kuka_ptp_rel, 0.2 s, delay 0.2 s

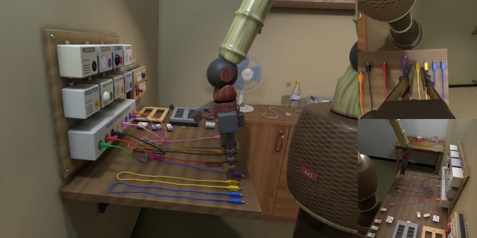R joints 10 19 38 100 6 33 -167, 462 -63 59, -17 9 -98, 48 88 0, 18. Torso joints 316. Base. Camera 859 451 405, -38 -87 -31, -92 38 4

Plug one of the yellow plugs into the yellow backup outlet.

PTP_REL {A1 0.05, A2 -0.01, A3 0.05, A4 -0.04, A5 -0.01, A6 0.00, A7 -0.04}
